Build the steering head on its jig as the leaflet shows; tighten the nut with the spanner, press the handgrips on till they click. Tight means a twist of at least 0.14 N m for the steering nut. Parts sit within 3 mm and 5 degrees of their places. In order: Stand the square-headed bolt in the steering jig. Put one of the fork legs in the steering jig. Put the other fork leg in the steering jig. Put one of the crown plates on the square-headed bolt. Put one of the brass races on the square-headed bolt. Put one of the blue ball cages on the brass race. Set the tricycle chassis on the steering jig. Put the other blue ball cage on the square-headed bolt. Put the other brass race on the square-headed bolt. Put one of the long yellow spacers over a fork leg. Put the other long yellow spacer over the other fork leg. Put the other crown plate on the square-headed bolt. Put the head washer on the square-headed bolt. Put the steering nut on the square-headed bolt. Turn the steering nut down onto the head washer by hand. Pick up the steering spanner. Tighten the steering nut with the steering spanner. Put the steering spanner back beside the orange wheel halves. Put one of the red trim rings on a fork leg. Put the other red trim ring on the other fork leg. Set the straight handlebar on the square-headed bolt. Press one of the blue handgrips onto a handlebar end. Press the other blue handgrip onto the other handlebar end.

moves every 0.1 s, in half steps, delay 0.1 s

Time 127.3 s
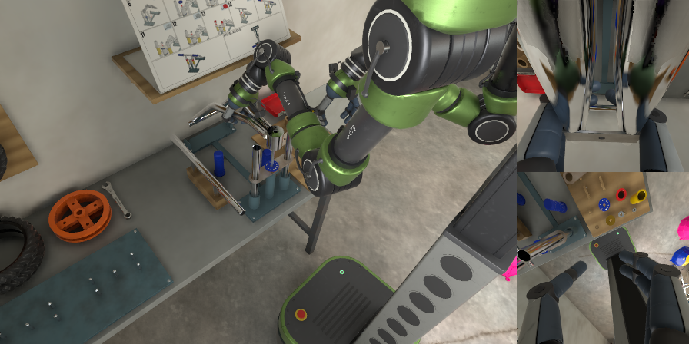C550 R558669439501600500594499533047t500468645i512531647m488532647e649650422 L491688456487597521418501442008t500512641i512488643m488486643e544648375

L502508496
L502512498
L502512498
L502506498
L502500498
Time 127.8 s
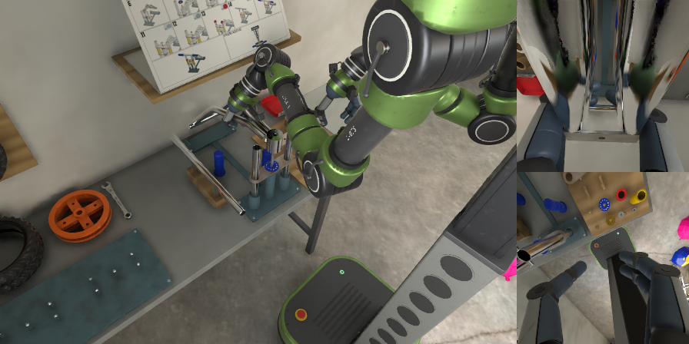C550 R558669439501600500594499533047t500468645i512531647m488532647e649650422 L491691456487597521418501442008t500512641i512488643m488486643e544648375

hold
hold
hold
L502510498
L502530498
L502546498
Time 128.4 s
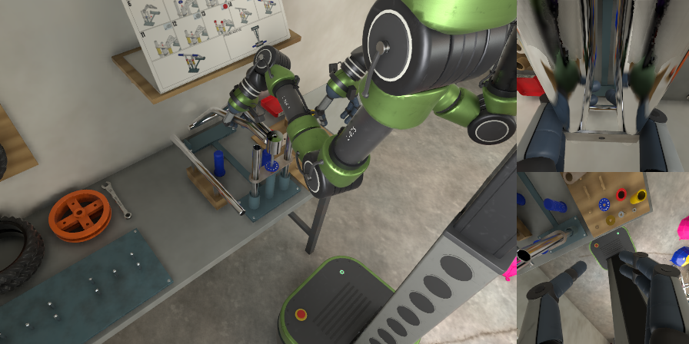C550 R558669439501600500594499533047t500468645i512531647m488532647e649650422 L491692456487597521418501442008t500512641i512488643m488486643e544648374

L502554498
L502556496
L502556496
L502548498
L502542498500500500500t500493498i500504499m500509497
